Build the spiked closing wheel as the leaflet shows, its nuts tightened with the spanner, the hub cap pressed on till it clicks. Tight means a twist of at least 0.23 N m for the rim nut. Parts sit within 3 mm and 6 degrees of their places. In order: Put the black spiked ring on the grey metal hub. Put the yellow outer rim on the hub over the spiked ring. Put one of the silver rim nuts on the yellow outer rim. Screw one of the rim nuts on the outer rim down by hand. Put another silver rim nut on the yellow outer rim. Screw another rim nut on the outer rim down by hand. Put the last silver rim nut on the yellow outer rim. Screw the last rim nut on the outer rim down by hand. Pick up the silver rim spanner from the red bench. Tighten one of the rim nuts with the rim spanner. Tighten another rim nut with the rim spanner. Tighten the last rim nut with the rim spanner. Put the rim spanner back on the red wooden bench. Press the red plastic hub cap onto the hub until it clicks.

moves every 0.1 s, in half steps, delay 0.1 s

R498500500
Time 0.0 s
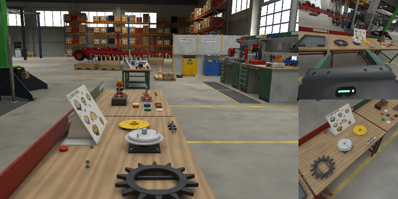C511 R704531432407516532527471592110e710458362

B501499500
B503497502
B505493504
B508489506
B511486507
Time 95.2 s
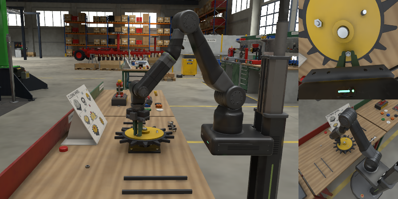C511 R487605556500600500576500435016e540470554

R504496501498606502500
R504496501498604502500
R504496501500604500500
R504496499498606500500
R504496499498606500500
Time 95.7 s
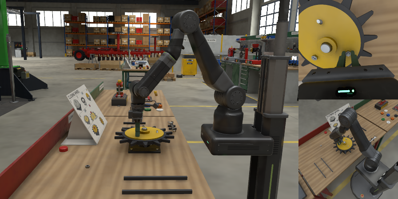C511 R487605556500600500486500401016e540470554

R504496499498604500500
R504496499498604500500
R504496499498602500500
R505496497498582500500
R505496497498558500500
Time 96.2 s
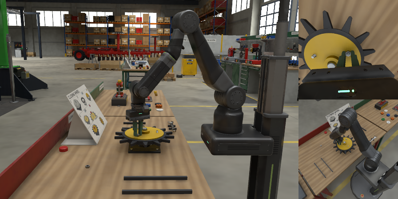C511 R487606556500600501411501455016e540470554

R505496497498532500500
R503496496498512500500
hold
hold
R503496496498500500514
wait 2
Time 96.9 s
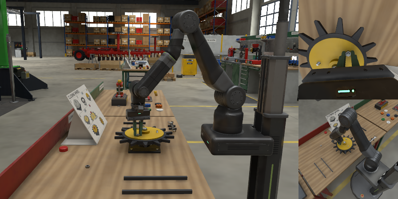C511 R487606556500600501403501474016e540470554

hold
hold
hold
R502498500
hold
R502486500
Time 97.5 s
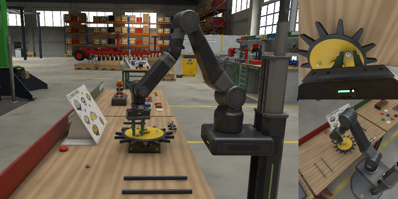C511 R487605556500600500404500474030e540470554

R500464498500498502500
R495454495500490502506
R486460487500476500500
R478474479500468500500
R476488477500464500500
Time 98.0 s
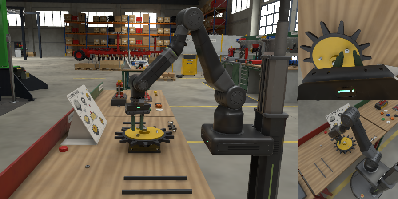C511 R485597554500600500406500465030e545467555

R476498479500462500500
R476500479500464500500
R476498477500464500500
R476498477500464500500
R476498479500464500500
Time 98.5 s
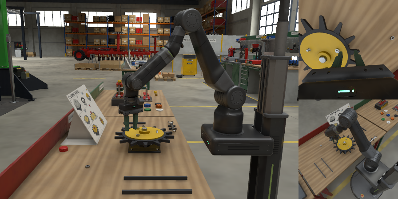C511 R478596548500600500424500435036e542470552

R476498479500464500500
R478500479500462500500
R478500479500462500500
R476498477500464502500
R476498477500464502500
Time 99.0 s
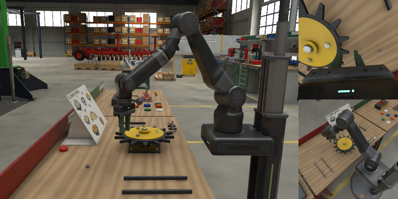C511 R471596542501600500451500413036e538473549

R476498479500464500500
R476498479500464500500
R476498479500464500500
R476498479500464500500
R476498477500464502500
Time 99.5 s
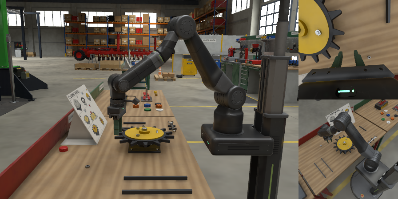C511 R464596535501600500484500401036e534477546

R478500477500464502500
R476498479500464500500
R476498479500464500500
R476498479500464500500
R478498479500464500500
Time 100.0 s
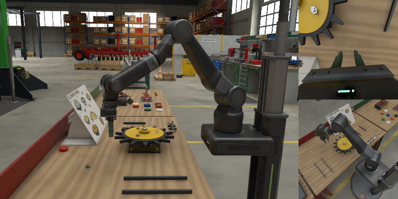C511 R457596529500600500519500402036e530482542

R478500479500464500500
R476498479500464502500
R476498479500462502500
R476498479500462500500
R476498479500464500500
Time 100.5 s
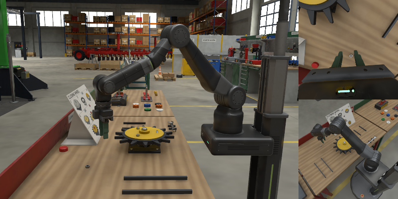C511 R450596522500600500552500414036e527487539

R476498479500464500500
R476498479500464500500
R476498479500464502500
R476500479500464502500
R478504479500464500500
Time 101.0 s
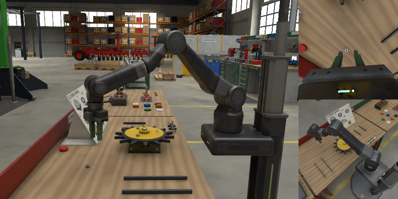C511 R443596516500600500578500438036e523494535

R478522479500464500500
R478550479500466500500
R483574484500474500500
R489586492500484502500
R496578497500492502500
